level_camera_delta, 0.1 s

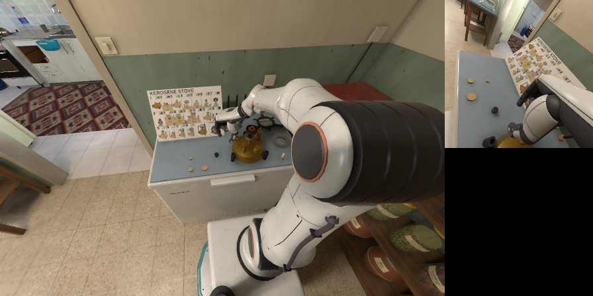R 16 551 537, 0 100 1, -80 0 61, 29, tips 21 31 176, 21 103 178, 9 62 105, -14 57 94, -30 56 85. Base. Head -8 50. Camera 708, 0 77 64, 100 0 0

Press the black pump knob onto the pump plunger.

R471541489500494500501t500500500i500500500m500500500r500500500l500500500 B500500500
